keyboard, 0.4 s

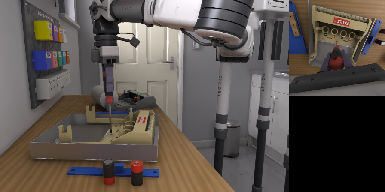R -110 106 711, 1 100 0, 35 0 -94, 31. Base. Camera 278, 0 19 98, 100 1 0

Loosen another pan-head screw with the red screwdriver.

> d1 s1 q38 x10
